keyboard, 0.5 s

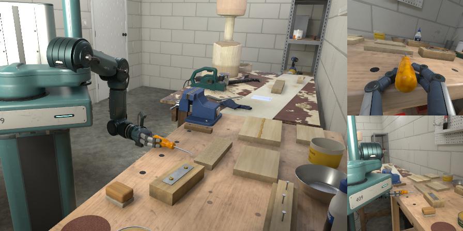R -29 401 866, 79 -1 -62, -60 -21 -77, 19, tips 0 -17 122, 10 18 122, -10 15 122. Camera 417, 1 33 94, 100 -3 0

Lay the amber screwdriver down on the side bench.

> f3 x15 thumb 0 -4 3 index 0 4 3 middle 0 3 2
